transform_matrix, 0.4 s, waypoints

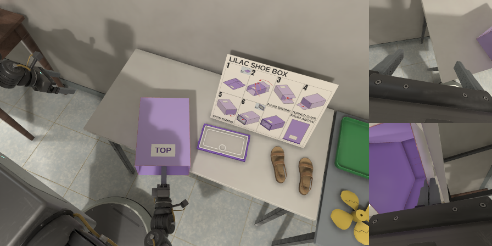R 408 -158 775, 84 54 0, -3 5 -100, 0. L 460 351 946, 60 -19 -78, -26 -97 4, 110. Base. Camera 182 -410 1798, 39 25 -88, 53 -85 -1
right matrix: 0.542 -0.029 0.840 0.408 -0.839 0.050 0.543 -0.158 -0.058 -0.998 0.003 0.775; gripper: 0.000
left matrix: 0.758 -0.259 0.598 0.460 -0.176 -0.965 -0.194 0.351 0.628 0.042 -0.777 0.946; gripper: 0.110
base: 0.000 0.000 0.000

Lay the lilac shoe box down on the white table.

right matrix: 0.517 0.002 0.856 0.407 -0.856 -0.001 0.517 -0.157 0.002 -1.000 0.002 0.759; gripper: 0.030
left matrix: 0.740 -0.259 0.621 0.461 -0.197 -0.966 -0.169 0.360 0.643 0.002 -0.766 0.944
